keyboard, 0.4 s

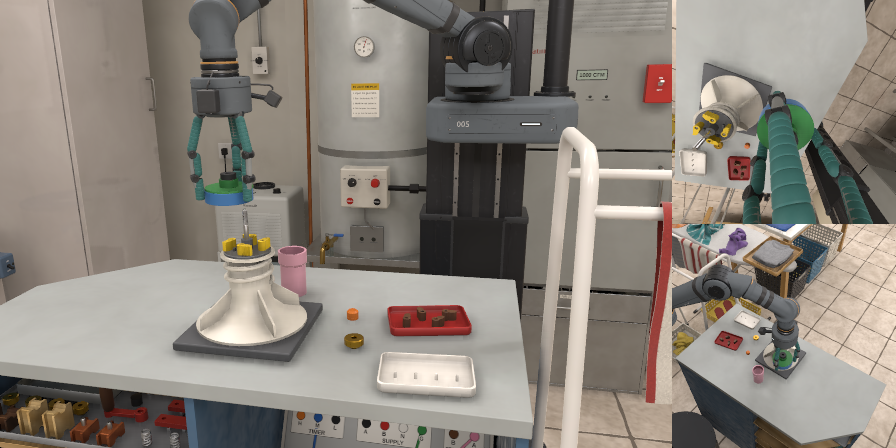R -197 230 1031, 0 100 0, -76 0 65, 84. Camera 436, -1 28 96, 100 2 0

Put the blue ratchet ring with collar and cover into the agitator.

> d20 r37 s55 x5
